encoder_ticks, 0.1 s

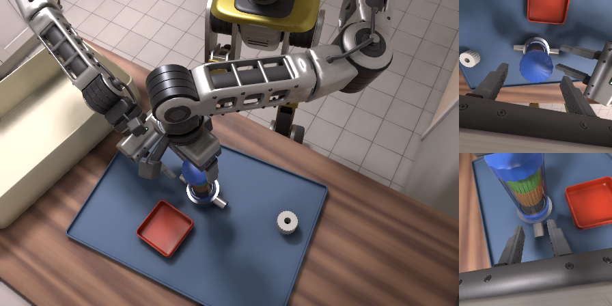R joints 78 49 -101 101 -78 26 -32, 486 -76 887, 28 70 -65, 93 -37 0, 37. L joints 86 3 -75 63 -101 102 -150, 512 -13 999, 0 1 -100, -47 -88 -1, 82. Torso joints 412. Base. Camera 749 144 1590, -41 -15 -90, -26 96 -4
2933,2604,899,3195,1165,2340,1689,37,3030,2080,1199,2768,903,3208,347,82,412,0,0,2048

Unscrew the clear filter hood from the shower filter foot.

2926,2596,899,3186,1165,2336,1685,37,3026,2081,1195,2769,901,3202,324,82,412,0,0,2048
